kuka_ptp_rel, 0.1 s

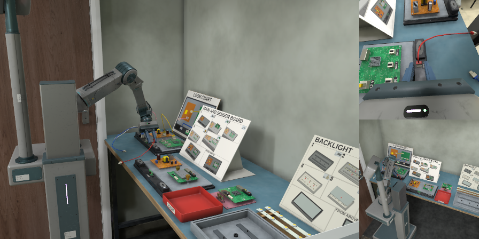R joints 77 58 32 90 -62 82 -22, 226 -481 871, -68 -6 -73, -10 100 0, 27. Torso joints 548. Base. Camera -1560 -15 1431, 92 -32 -23, -33 -94 0

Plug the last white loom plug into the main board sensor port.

PTP_REL {A1 0.55, A2 -1.41, A3 0.82, A4 0.21, A5 1.12, A6 0.33, A7 -1.89}
